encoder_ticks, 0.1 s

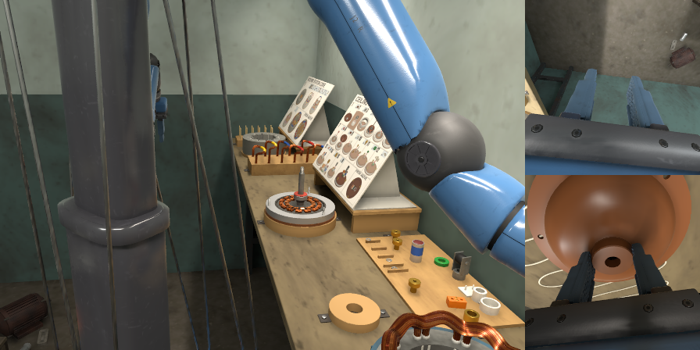R joints 99 31 42 -11 -63 51, -32 -750 43, -21 -14 -97, 56 -83 0, 48. L joints 45 -7 125 1 -103 -2, 347 459 216, 19 18 -97, -67 74 1, 40. Torso joints 845. Base. Camera -447 -541 515, 76 56 -32, 60 -80 2
3178,2395,2528,1923,1331,2627,48,2556,1969,3474,2058,877,2027,40,845,0,0,2048

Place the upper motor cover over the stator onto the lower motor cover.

3177,2369,2621,1928,1267,2614,38,2558,1971,3471,2059,878,2025,40,845,0,0,2048
